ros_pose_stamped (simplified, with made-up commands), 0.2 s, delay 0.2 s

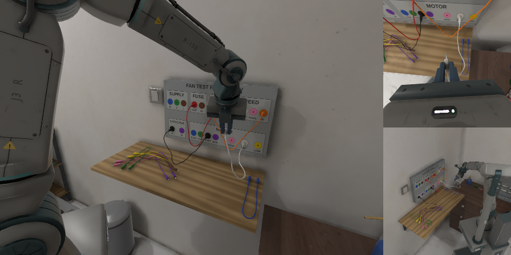R 564 131 284, 33 35 -88, 74 -68 1, 10. Base. Camera 212 -313 487, 42 84 -34, 90 -44 2
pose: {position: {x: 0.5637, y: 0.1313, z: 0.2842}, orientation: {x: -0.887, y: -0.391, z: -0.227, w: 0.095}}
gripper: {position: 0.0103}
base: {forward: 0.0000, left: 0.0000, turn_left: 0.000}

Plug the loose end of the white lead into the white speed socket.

pose: {position: {x: 0.6528, y: 0.1820, z: 0.3077}, orientation: {x: -0.910, y: -0.318, z: -0.249, w: 0.089}}
gripper: {position: 0.0003}
